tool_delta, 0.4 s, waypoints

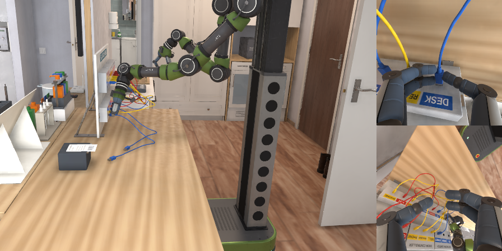R -154 349 2112, -18 94 -29, 84 -1 -54, 21, tips 0 -19 129, 12 19 130, -12 18 131. L -363 525 1697, -29 95 10, 4 12 -99, 8, tips 0 13 129, 12 -13 130, -12 -12 130. Base. Camera 1429, 1 31 95, 100 -5 0

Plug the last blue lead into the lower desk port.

R500500500500500500501t500500500i500501500m500501500 L486502503500500500492t500479485i500520485m500519488 B500500500
